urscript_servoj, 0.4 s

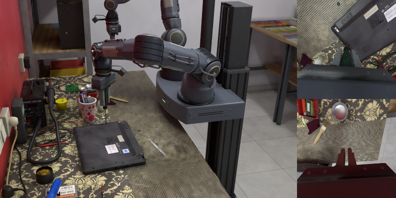R joints 0 3 -23 111 -20 59 -13, 341 -378 232, 0 0 -100, 0 -100 0, 8. L joints 23 59 60 103 -70 76 -153, 446 89 127, 0 0 -100, 64 77 0, 26. Torso joints 498. Base. Camera 588 1452 747, -22 -89 -41, -97 23 1
servoj([-0.0038, 0.0539, -0.3983, 1.9455, -0.3489, 1.0362, -0.2344]) # right
rq_move(237) # right
servoj([0.4020, 1.0232, 1.0558, 1.8003, -1.2254, 1.3322, -2.6699]) # left
rq_move(194) # left
set_torso([0.498])
set_base([0.000, 0.000, 0.0000])

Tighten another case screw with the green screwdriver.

servoj([-0.0041, 0.0522, -0.3982, 1.9458, -0.3493, 1.0372, -0.2344]) # right
rq_move(235) # right
servoj([0.3767, 0.9773, 1.0052, 1.7986, -1.1748, 1.2917, -2.0994]) # left
rq_move(255) # left
